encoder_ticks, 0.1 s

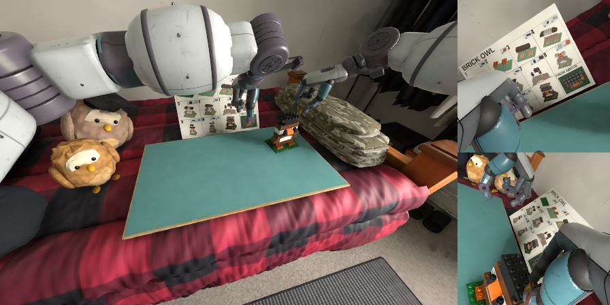R joints -26 111 62 90 135 -54 -52, 779 -393 202, 9 15 -98, 51 84 18, 1, tips 22 44 153, 24 75 154, 9 56 78. L joints 134 13 -88 100 61 -98 96, 748 -145 207, 1 0 -100, -98 -22 -1, 38, tips 22 -18 143, 22 -98 145, 9 -54 93. Torso joints 272. Camera 262 -13 481, 73 -12 -68, -16 -99 0
1749,3314,2755,3077,3584,1438,1456,1,22,44,153,24,75,154,9,56,78,3578,2202,1052,3186,2743,932,3138,38,22,-18,143,22,-98,145,9,-54,93,272

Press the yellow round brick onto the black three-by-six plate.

1753,3314,2750,3083,3574,1439,1464,0,23,53,151,25,67,152,9,56,78,3578,2202,1052,3186,2743,932,3138,38,22,-19,143,22,-99,145,9,-54,92,272
